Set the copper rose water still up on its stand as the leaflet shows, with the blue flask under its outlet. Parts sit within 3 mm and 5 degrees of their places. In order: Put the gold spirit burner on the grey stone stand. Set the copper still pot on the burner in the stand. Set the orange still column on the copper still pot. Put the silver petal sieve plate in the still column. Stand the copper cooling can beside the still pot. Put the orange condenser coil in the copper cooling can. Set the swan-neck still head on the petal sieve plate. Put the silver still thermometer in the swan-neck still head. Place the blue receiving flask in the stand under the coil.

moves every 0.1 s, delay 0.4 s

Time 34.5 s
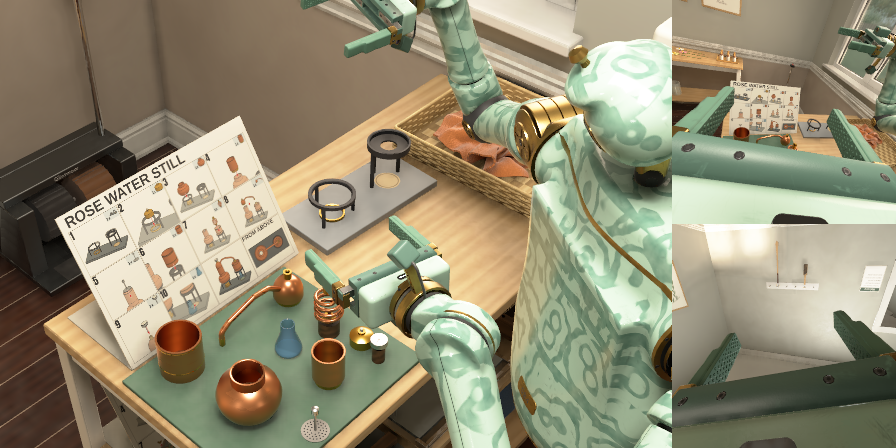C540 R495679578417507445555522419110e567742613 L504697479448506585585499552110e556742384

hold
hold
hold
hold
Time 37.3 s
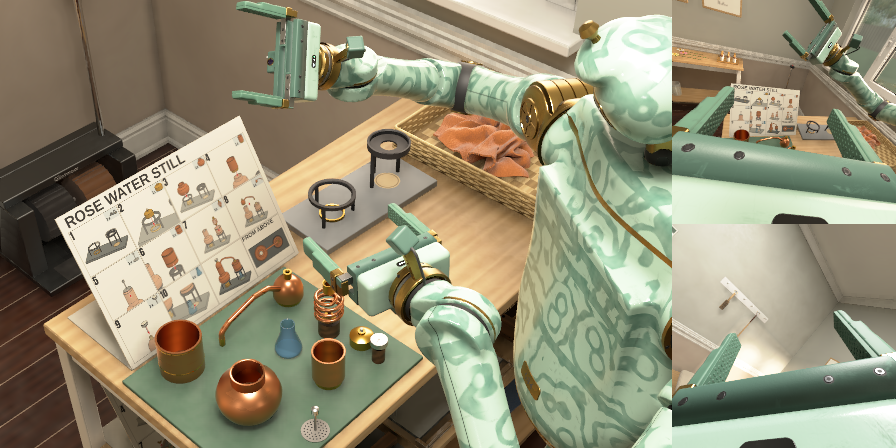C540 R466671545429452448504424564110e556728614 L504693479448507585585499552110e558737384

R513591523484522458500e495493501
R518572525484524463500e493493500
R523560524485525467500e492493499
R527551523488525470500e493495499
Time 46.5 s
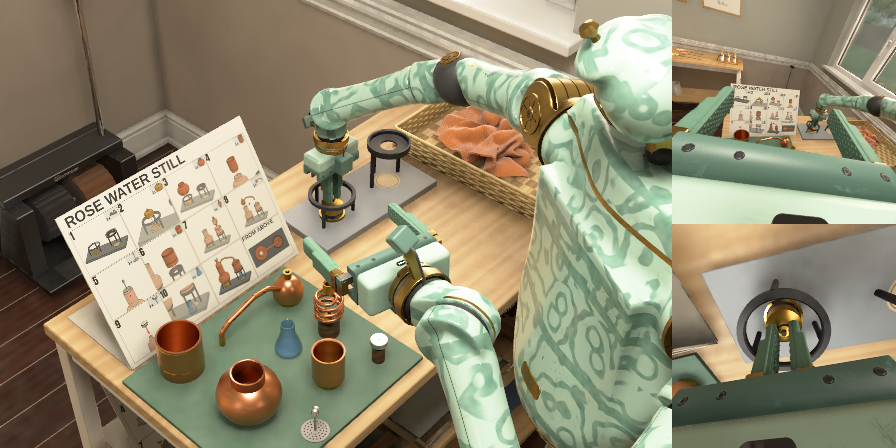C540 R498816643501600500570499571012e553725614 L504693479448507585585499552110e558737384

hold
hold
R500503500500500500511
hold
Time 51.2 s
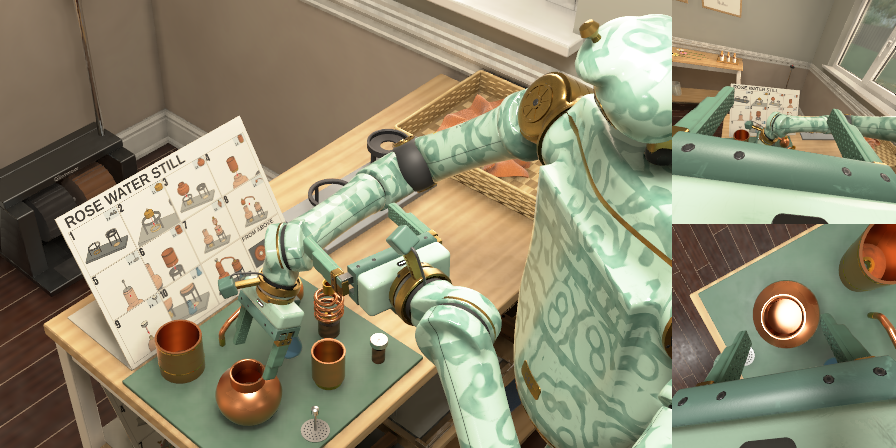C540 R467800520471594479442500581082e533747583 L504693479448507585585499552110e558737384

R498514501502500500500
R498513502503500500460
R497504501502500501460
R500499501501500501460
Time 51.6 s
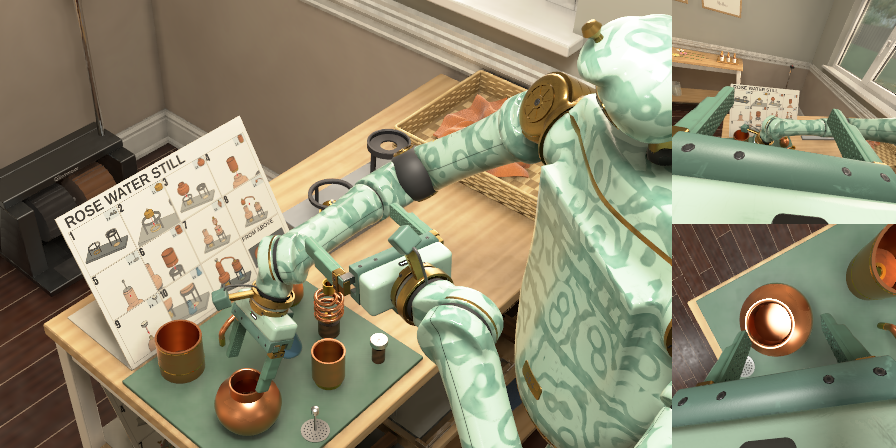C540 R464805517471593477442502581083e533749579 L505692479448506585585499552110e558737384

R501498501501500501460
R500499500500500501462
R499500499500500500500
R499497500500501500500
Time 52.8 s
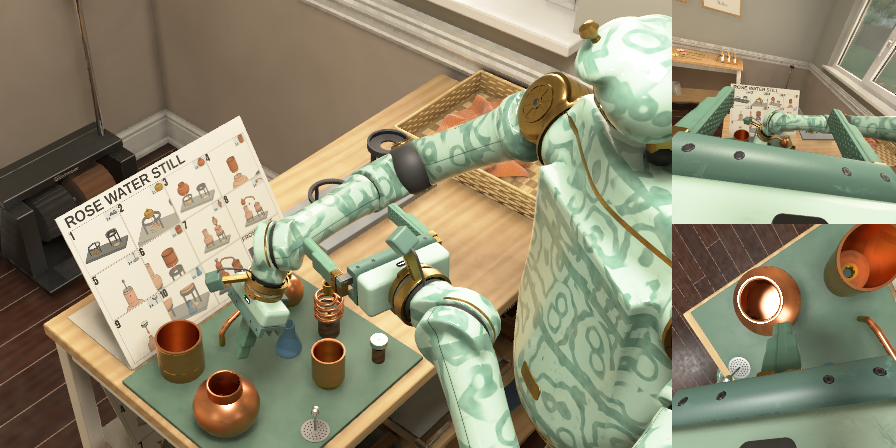C540 R461799524468593482452500588000e532747581 L504693479448506585585499552110e558737384

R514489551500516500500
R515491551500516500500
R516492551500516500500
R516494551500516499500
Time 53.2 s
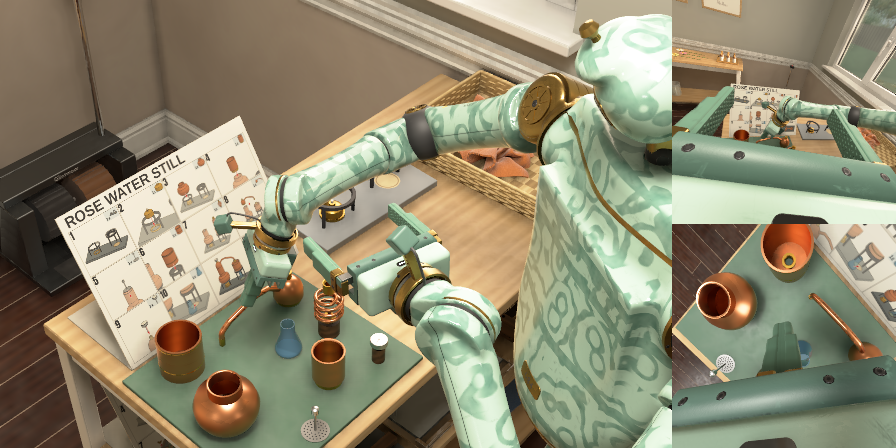C540 R463790545465593491475500597000e537739595 L504693479448506585585499552110e558737384

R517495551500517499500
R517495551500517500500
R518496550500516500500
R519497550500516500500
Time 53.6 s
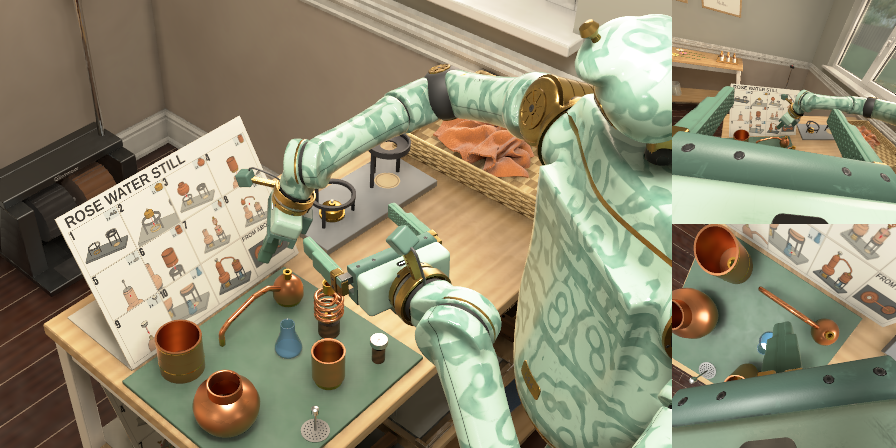C540 R470786568463593499499500600000e547728609 L504693479448506585585499552110e558737384

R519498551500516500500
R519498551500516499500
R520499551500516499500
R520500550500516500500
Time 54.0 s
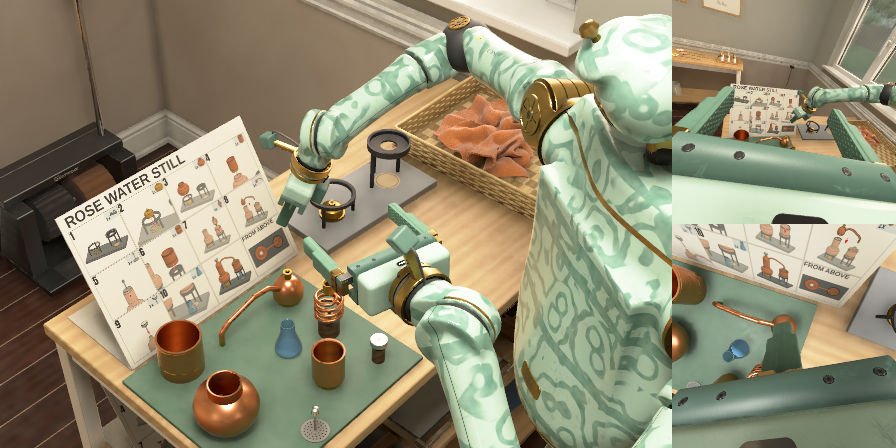C540 R476784588464593507522501598000e555710619 L504693479448506585585499552110e558737384

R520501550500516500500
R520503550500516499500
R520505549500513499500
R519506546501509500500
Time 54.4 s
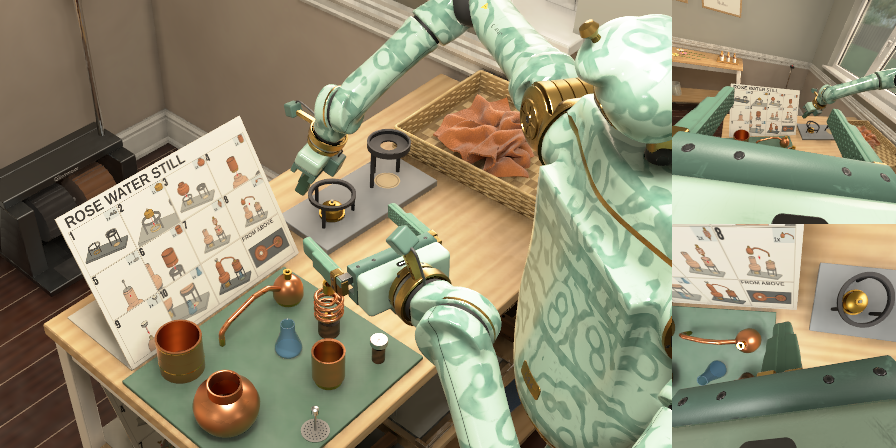C540 R485784613468593517547501588000e557690620 L504693479448506585585499552110e558737384

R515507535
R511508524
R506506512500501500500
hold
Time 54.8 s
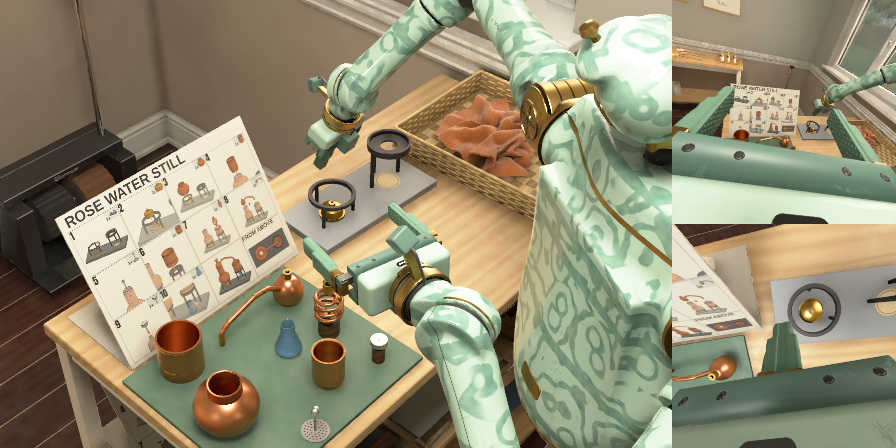C540 R492785632472594522564501577000e558682619 L504693479448507585585499552110e558737384

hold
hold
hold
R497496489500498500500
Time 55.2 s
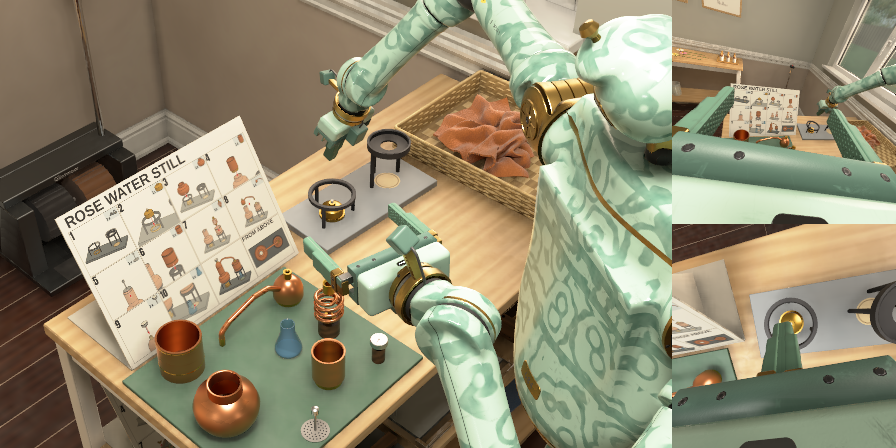C540 R497789644473593524567501574000e559683620 L504693479448507585585499552110e558737384

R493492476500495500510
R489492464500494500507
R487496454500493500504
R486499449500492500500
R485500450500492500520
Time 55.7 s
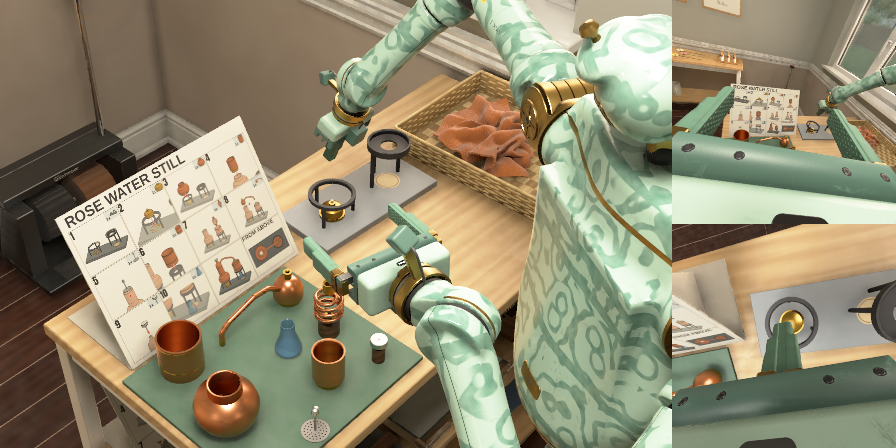C540 R497788643473593524567500574000e559682620 L504693479448507585585499552110e558737384

R485501450500492500500
R485501449500491500510
R485502449500491501500
R486502450500492501510
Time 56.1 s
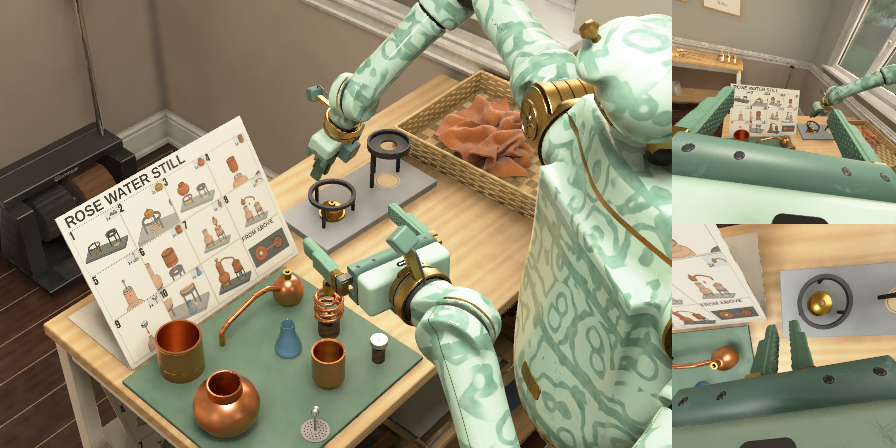C540 R491786623470593521558500581014e558683620 L504693479448507585585499552110e558737384

R486503450500492500500
R485503449500492500509
R485504449500492501500e485549482
R485504450500492501510
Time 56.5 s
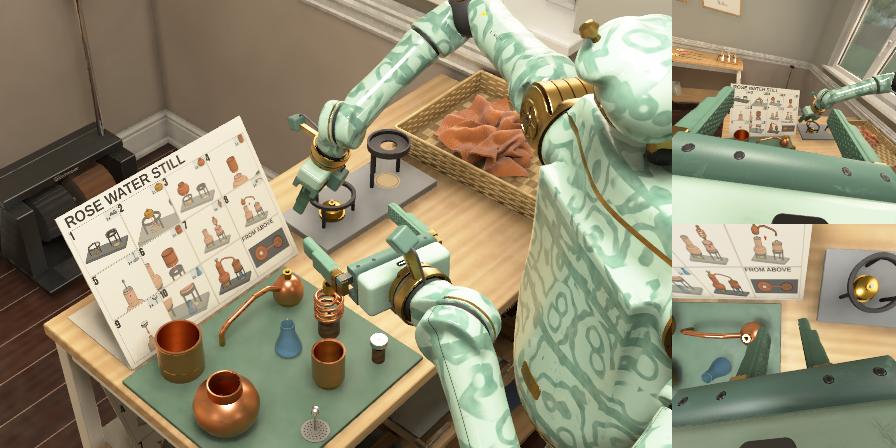C540 R485787601468593517547500588034e557697620 L504693479448507585585499552110e558737384

R485504450500492500500
R486504450500492500510
R485504449500491501500
R485505450500492501510
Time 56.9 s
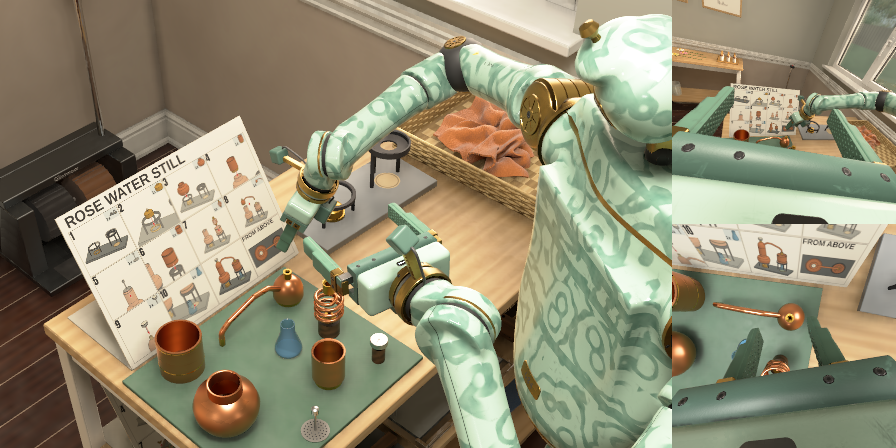C540 R479788579466593513536500593053e553721615 L504693479448507585585499552110e558737384

R486506449500492500500
R486506450500492500500
R485506450500492501500
R485507450500492501500
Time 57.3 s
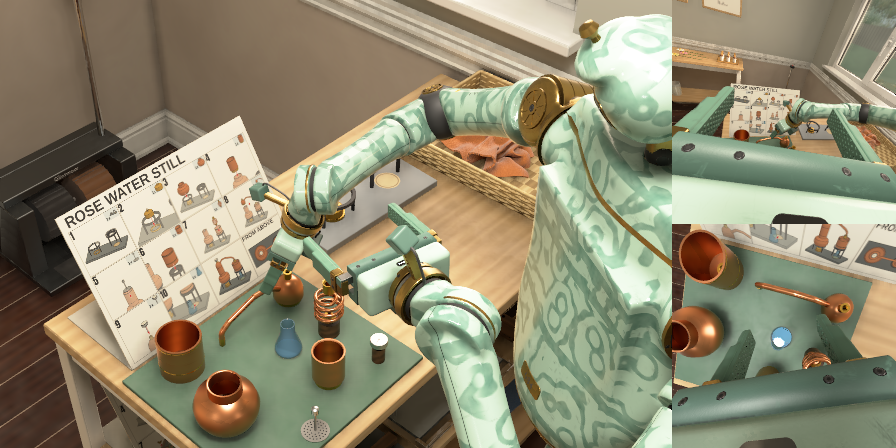C540 R472790556464593509524500597073e543736602 L504693479448507585585499552110e558737384

R485508452500493500500
R486509455499495500500
R488510465
R491510477
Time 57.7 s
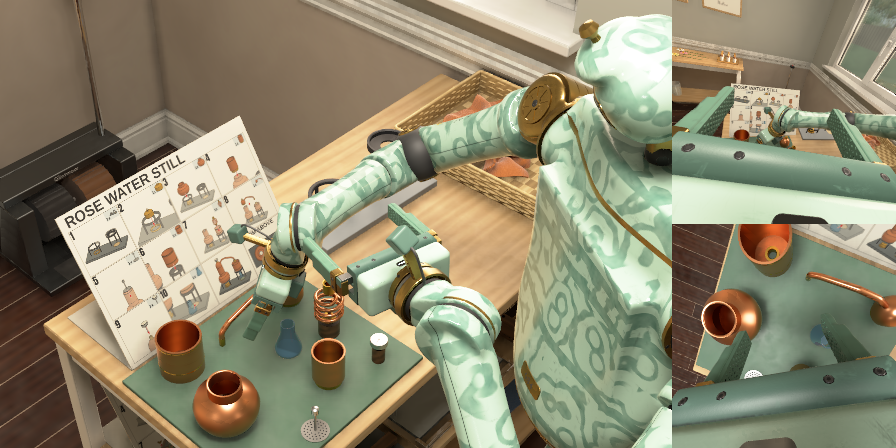C540 R467792537463593505513500599083e534746586 L504693479448507585585499552110e558737384

R496506489500500501500
hold
hold
hold
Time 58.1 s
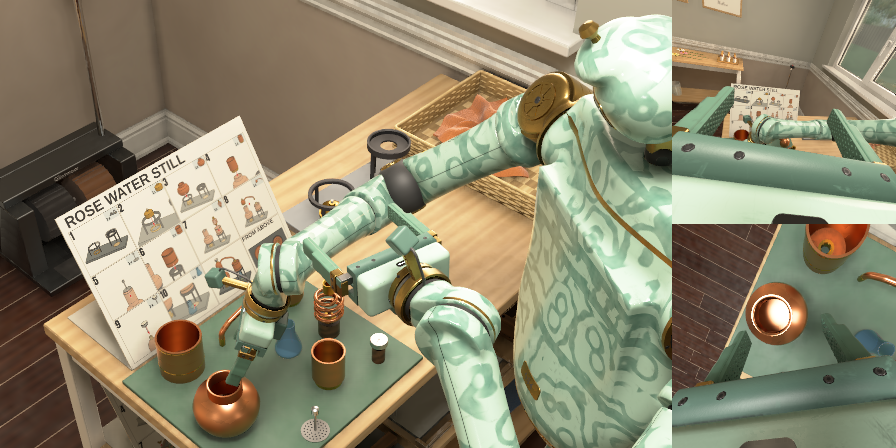C540 R460796516463593502504500600083e527749569 L504693479448507585585499552110e558737384

hold
R500500500
R499504500
R496511501
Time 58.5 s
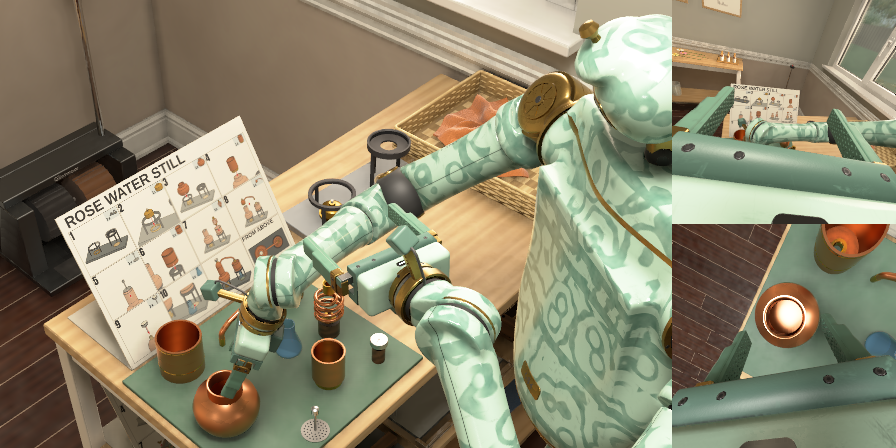C540 R459798512463593502504500600083e526750566 L504693479448507585585499552110e558737384

R494516502
R493518501
R494516500
R495512500
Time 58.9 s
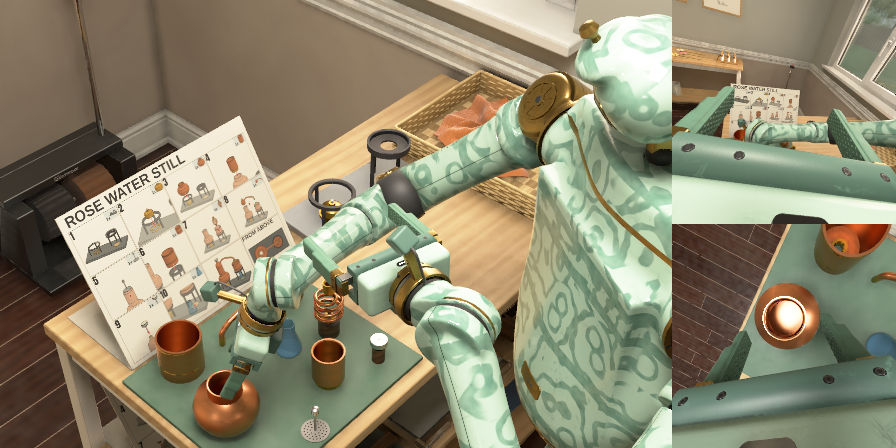C540 R458799512463593502504500600083e527750565 L504693479448507585585499552110e558737384

R497507501
hold
hold
R500500500500500500460
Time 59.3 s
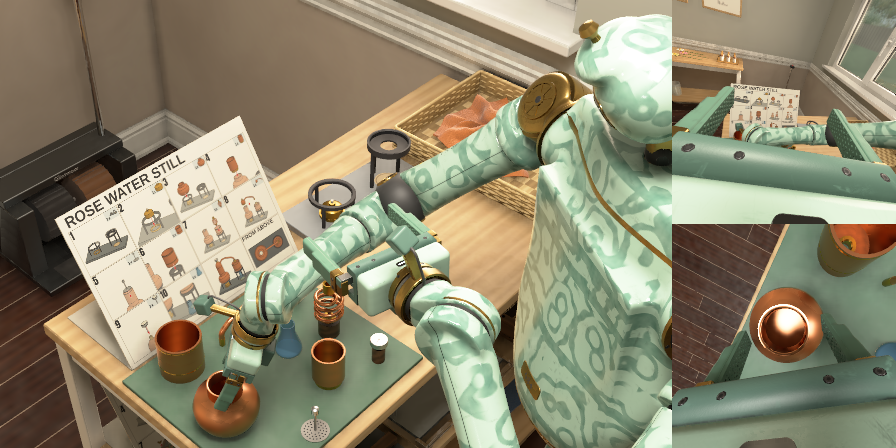C540 R455807512463593502504500600083e526751563 L504693479448507585585499552110e558737384

R500500500500500500460
R501499500500500500460
R501499500500500500490
R500499500500500500490
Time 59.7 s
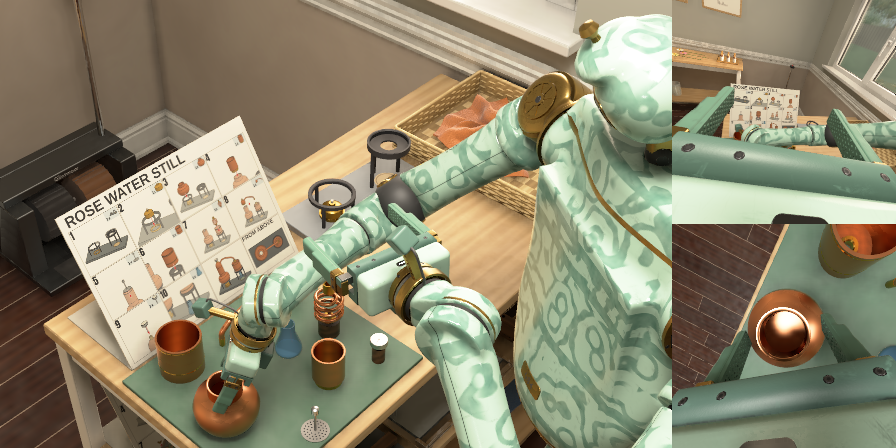C540 R455809512463593502504500600082e526751562 L504693479448507585585499552110e558737384

R500499500500500500490
hold
hold
hold
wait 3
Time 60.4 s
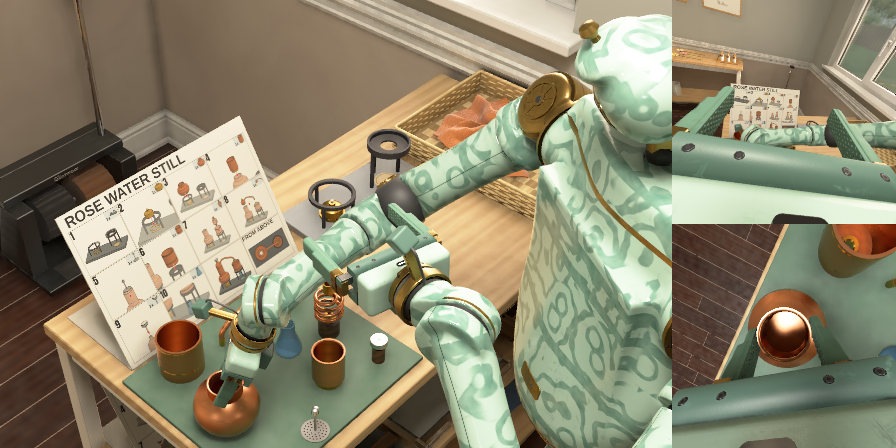C540 R455809512463593502504500600057e526751562 L504693479448507585585499552110e558737384

R501498499
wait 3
R501487503500502500500
R502475507500505500500
R506468519500507500500
R511467532500509500500
R514472541500511500500e509492536
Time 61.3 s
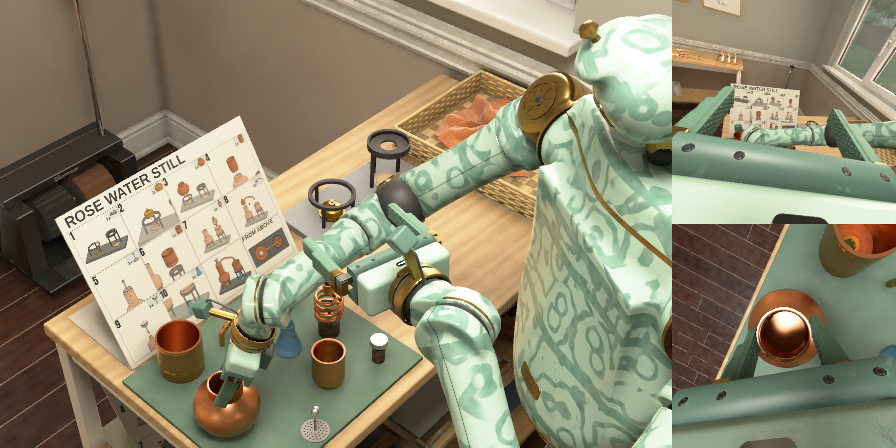C540 R455809512463593502504500600057e526751562 L504693479448507585585499552110e558737384

R515478546500512500500
R516483548501511500500
R517486548501511500500
R517488550500512500500
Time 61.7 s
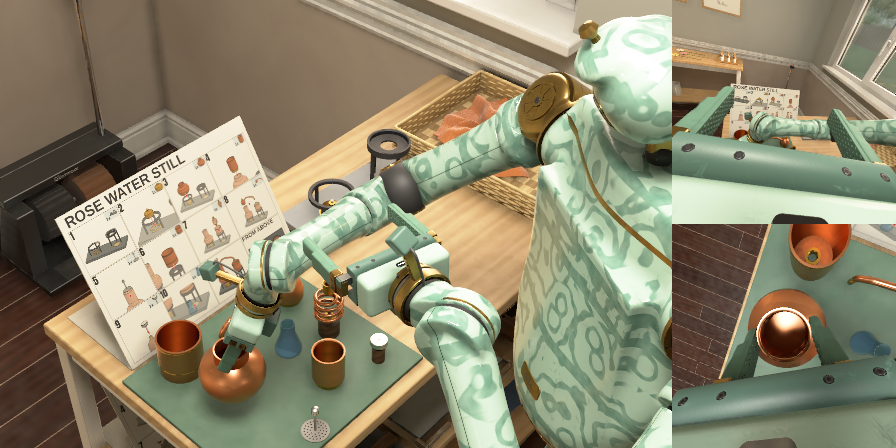C540 R458795522464593506516500599057e527749569 L504693479448506585585499552110e558737384

R517490551500512500500
R517491551501511500500
R518492550501511500500
R518493549500511500500
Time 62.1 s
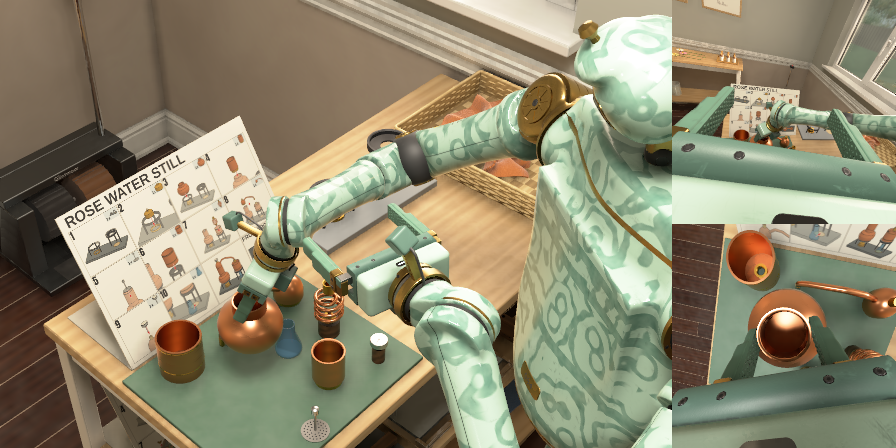C540 R463789540465593511531500595057e533745585 L504693479448507585585499552110e558737384

R517494550500511500500
R517495550501512500500
R517495550501512500500
R518496550501511500500
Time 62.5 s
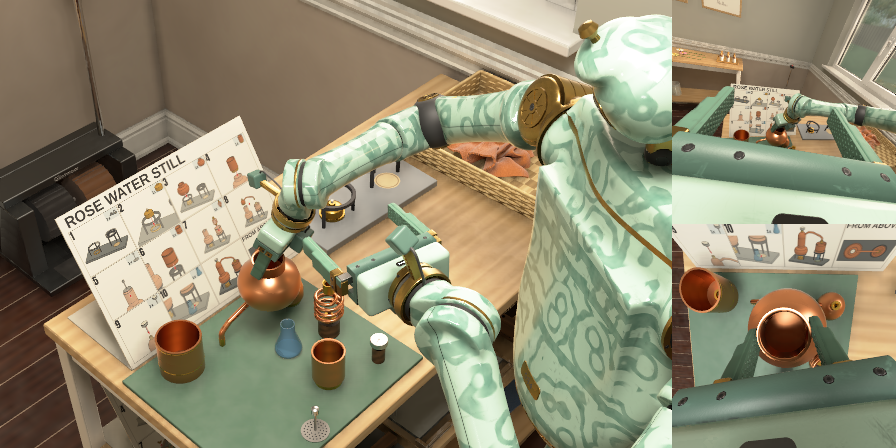C540 R470786562467593517546500589057e542737601 L504693479448507585585499552110e558737384

R518497549501511500500
R518497549500511500500
R517497549500511499500
R517498548501511499500
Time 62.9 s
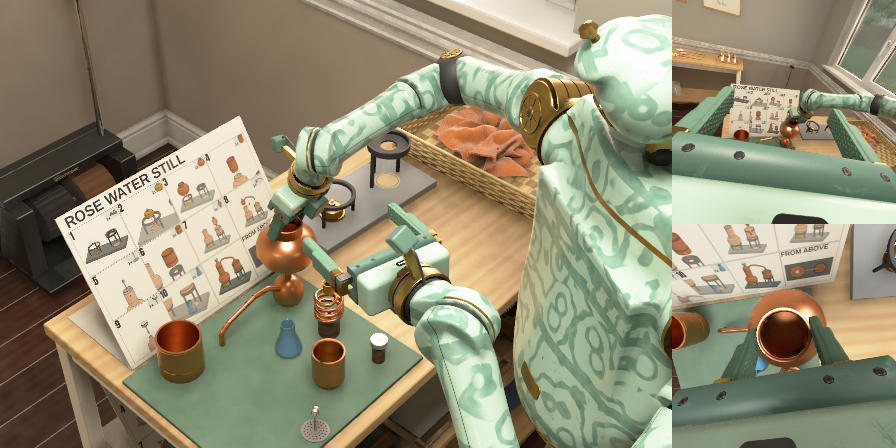C540 R477784584470593523561500579057e552724614 L504693479448507585585499552110e558737384

R518499548501511500500
R518500550501511500500
R518501550500511500500
R517503548500508500500
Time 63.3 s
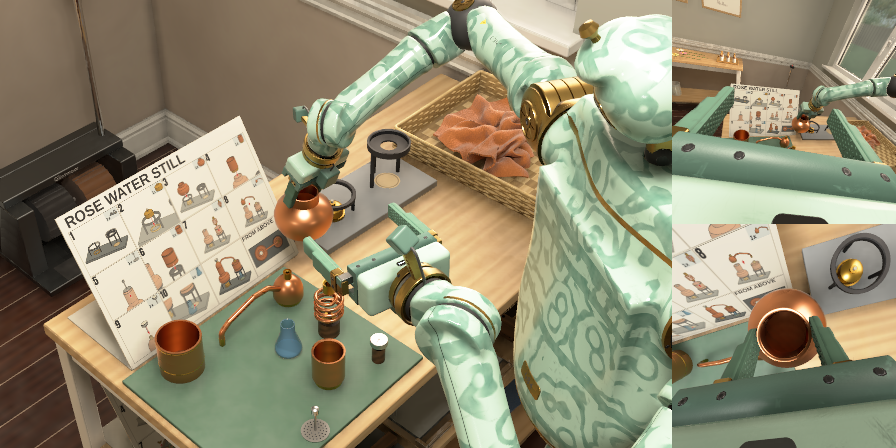C540 R485784608475593527575500566057e557701620 L504693479448507585585499552110e558737384

R516504545501505500500
R513506535501503500500
R509507523
R505504511
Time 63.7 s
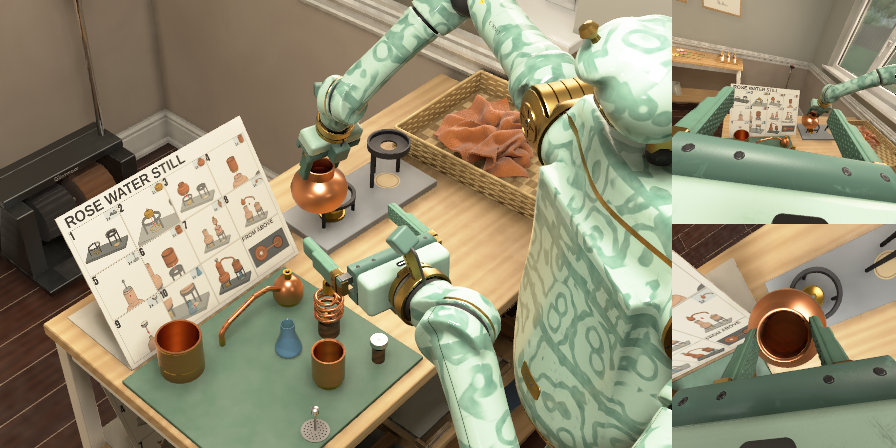C540 R492785630480593531584501554057e556685619 L504693479448507585585499552110e558737384

hold
hold
hold
hold
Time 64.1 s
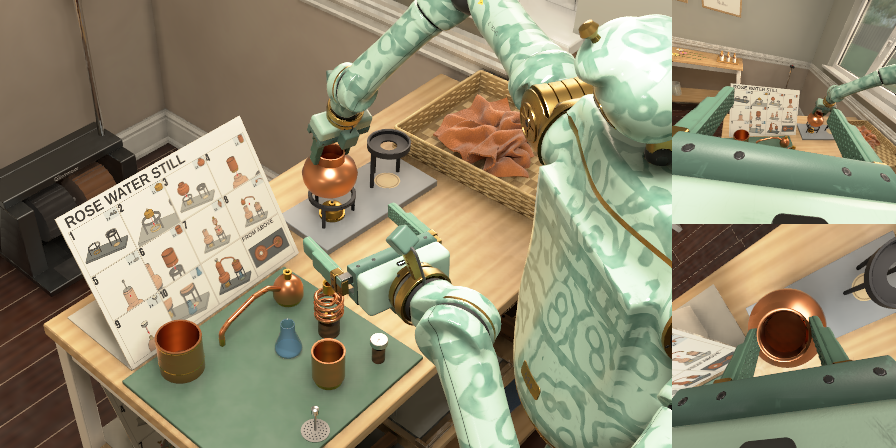C540 R497788643481593532586500551057e557684619 L504693479448507585585499552110e558737384

R501503500500500499500
R502506500
R502508499
R501508499
R500506500
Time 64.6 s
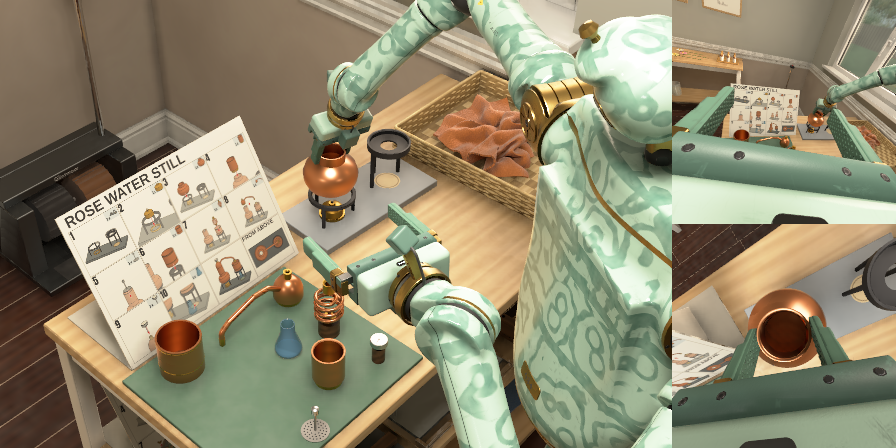C540 R497788644481593532586500551057e557684619 L504693479448507585585499552110e558737384

R500505500
R500505499
R500505499
R500503499500500500500
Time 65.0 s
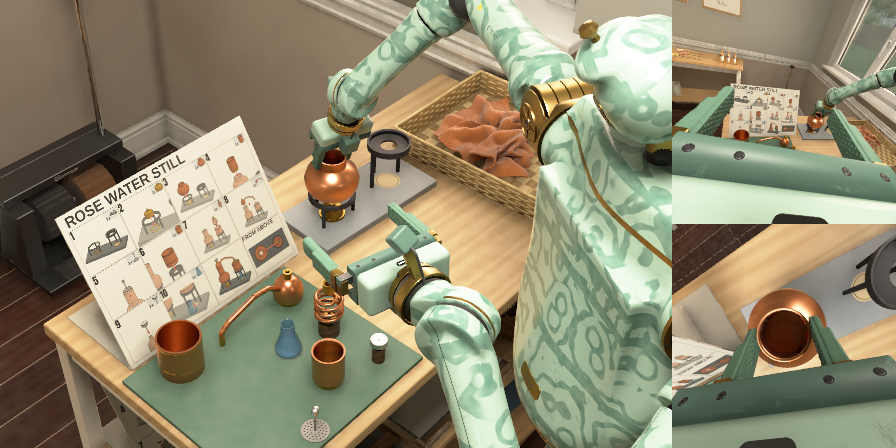C540 R497792644482593532586499551057e557688620 L504693479448507585585499552110e558737384

hold
hold
R500501500500500500519
hold
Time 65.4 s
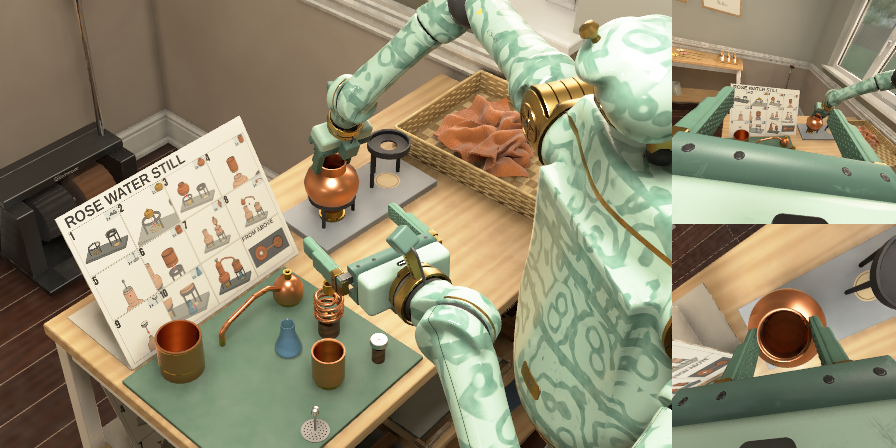C540 R497795644482593532586499551057e557691620 L504693479448507585585499552110e558737384

hold
hold
R501498499
R502489498
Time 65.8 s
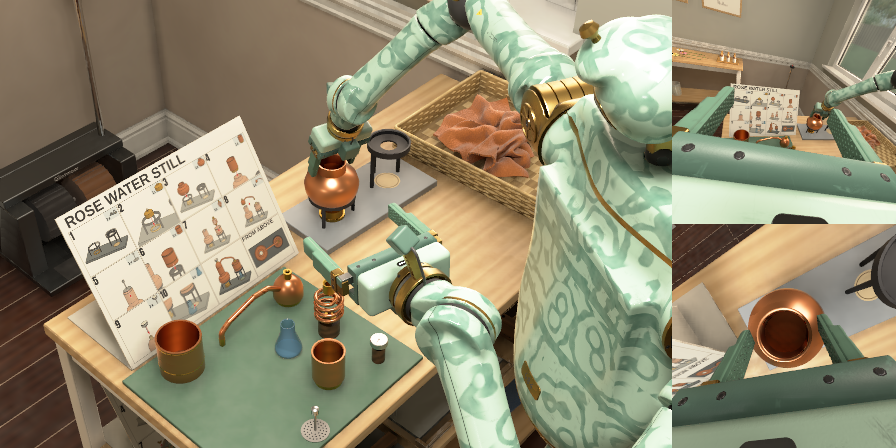C540 R497795644482593532586499551076e557691620 L504693479448507585585499552110e558737384

R502480494
R502478481500496499500
R503482468500492499500
R503489458499490500500
R502495452499488500500
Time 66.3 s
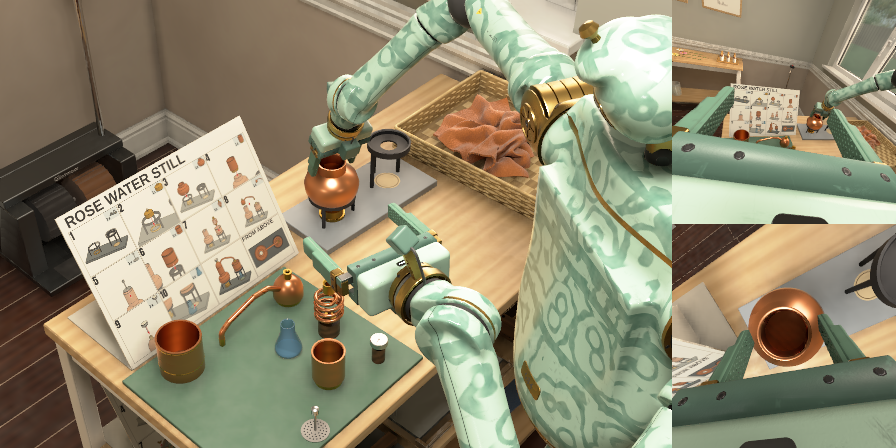C540 R497794644482593532586499551076e557689620 L504693479448507585585499552110e558737384

R502499450500487499500
R502502448499487499503
R502503449499488499500
R502502450499488500500
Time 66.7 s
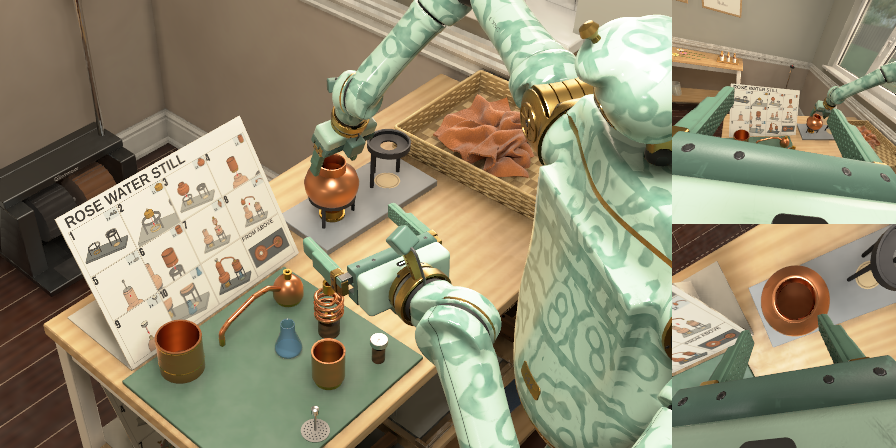C540 R499786631479593530581499559076e557679618 L504693479448506585585499552110e558737384

R502503449499488500500
R502504448499487499500
R502506449499487499500
R502506449499488500503
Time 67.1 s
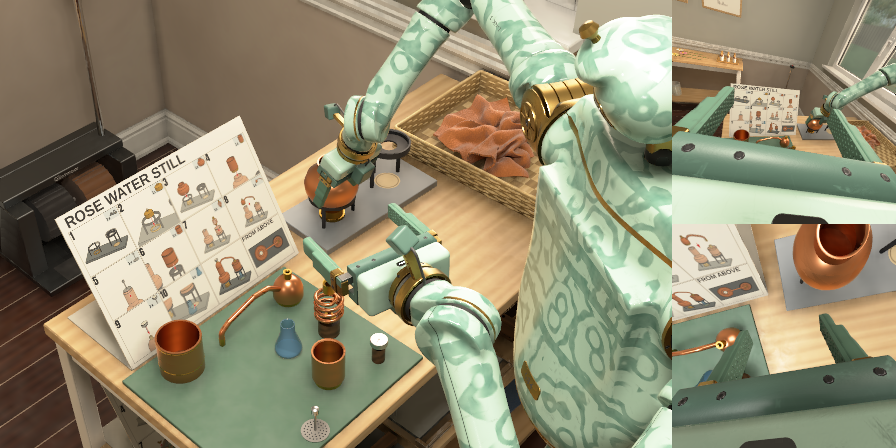C540 R500786611475593526569498572079e557681619 L504693479448507585585499552110e558737384

R502506449500488500500
R502507450500488500500
R501508450499488500500
R501509449499488500500
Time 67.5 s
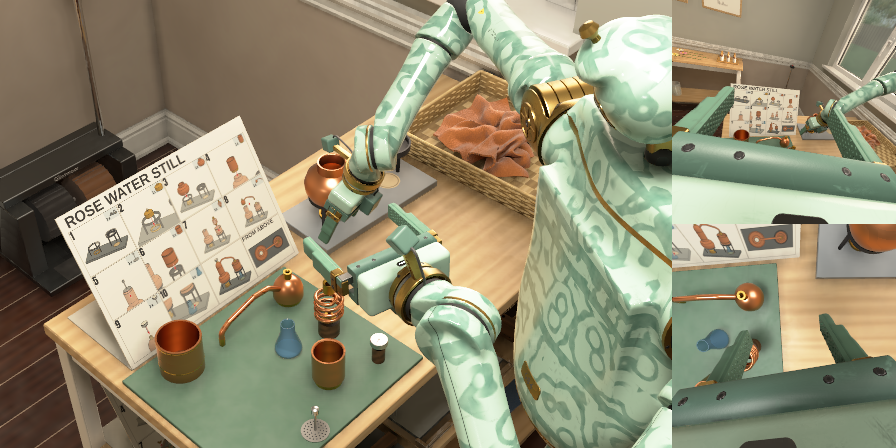C540 R501788586472594519553498585079e557695620 L504693479448507585585499552110e558737384

R501510449500487500500
R501511450500488500500
R500514452499490500500
R499516457499492500500
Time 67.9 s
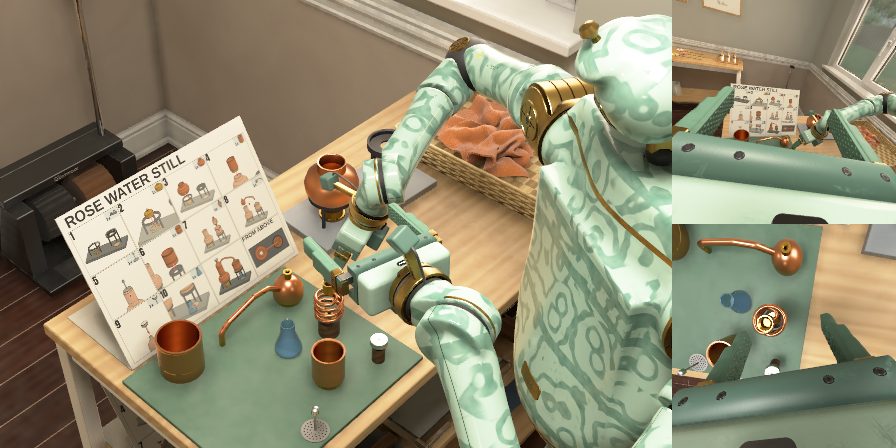C540 R502791564469594513536499593082e557722616 L504693479448507585585499552110e558737384

R498517469
R498516482500499500500
R499510493
hold
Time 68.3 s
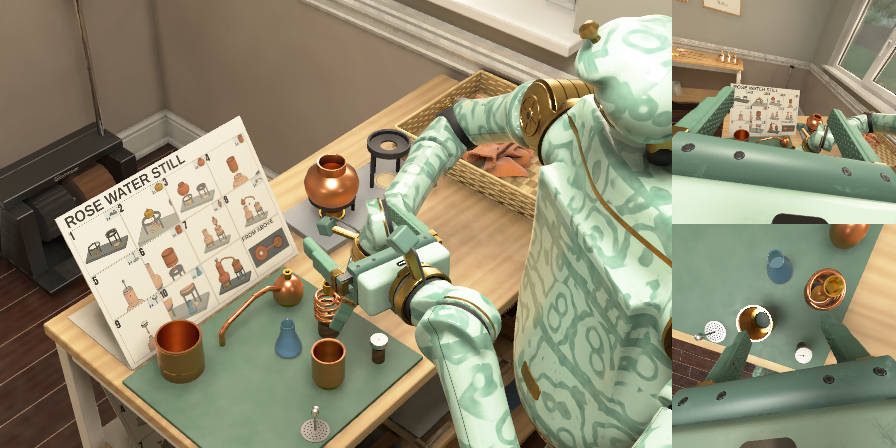C540 R502796542468594507519499598082e553744603 L504693479448507585585499552110e558737384

R501499500
hold
R500501500
R495510500
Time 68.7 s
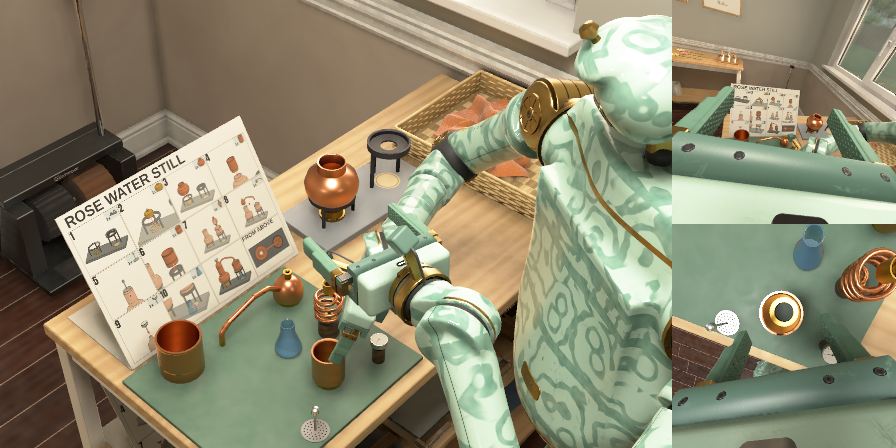C540 R502802533468594506516499599082e552752594 L504693479448507585585499552110e558737384

R491519501
R490523501500499501500
R490523501
R492519501
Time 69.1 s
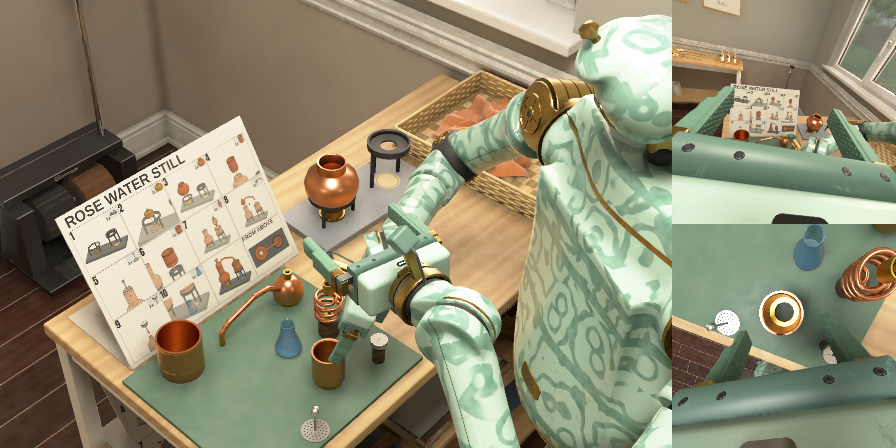C540 R502803533467594506516499599082e552752594 L504693479448507585585499552110e558737384

R495514501
R498508500
hold
hold
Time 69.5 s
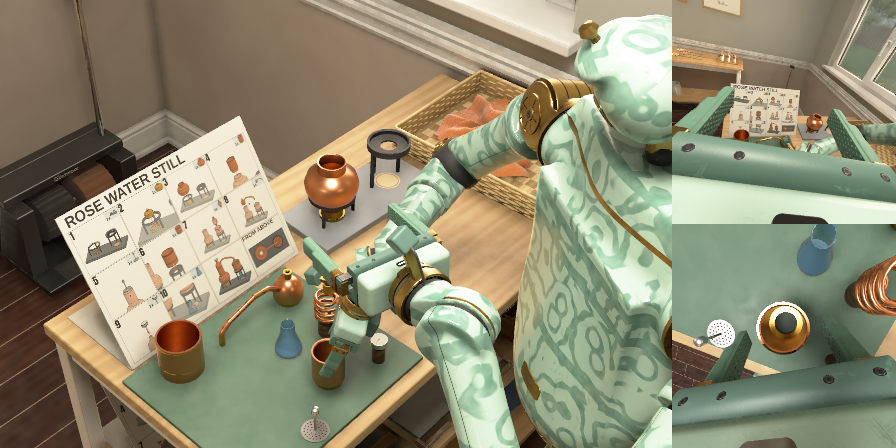C540 R498811533467594506515499599082e552754592 L504693479448507585585499552110e558737384

R500499501500500500460
R500500501500500500460
R500500500500500500460
R501500500500500500460
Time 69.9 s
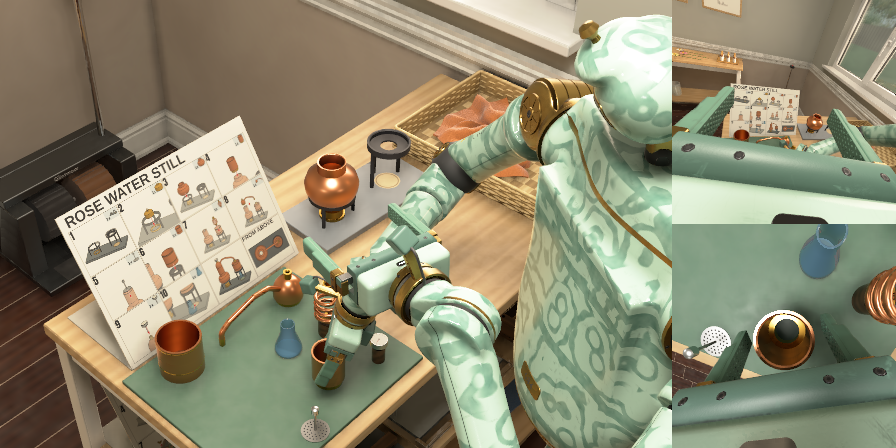C540 R496816533467594505515500599082e552755591 L504693479448507585585499552110e558737384

R500497500500501500490
R498487500500502500490e495495503
R495473502500503500490
R493461507500506500500
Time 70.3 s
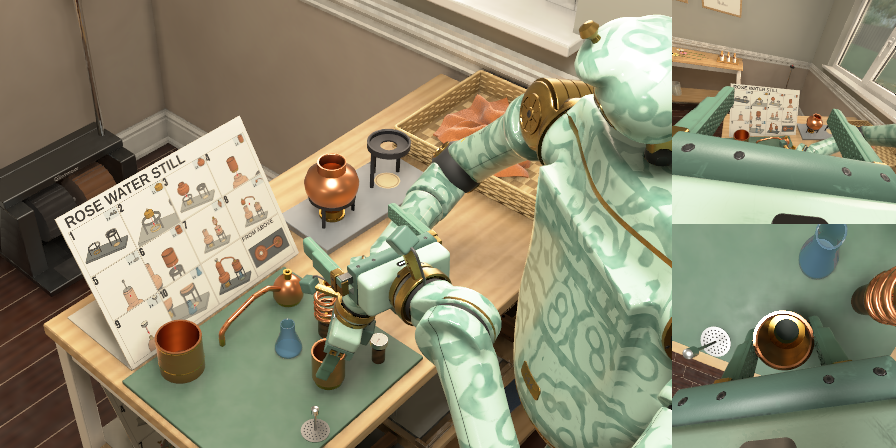C540 R496816533467594505515500599056e552755591 L504693479448507585585499552110e558737384

R491455512500508500500
R490454520500509500500
R492456527500509500500
R494460533500509500500
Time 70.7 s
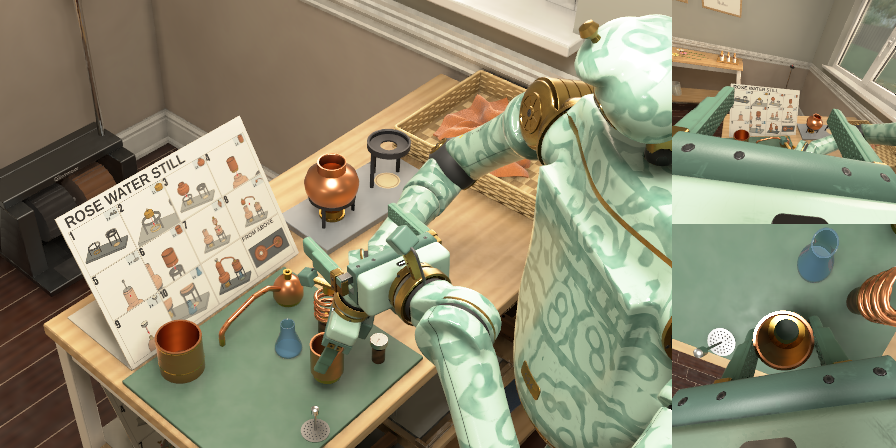C540 R495810534467594506518500598056e551753592 L504693479448507585585499552110e558737384

R496465538500510500500
R498470543501510500500
R499474546501509500500
R501479548500509500500
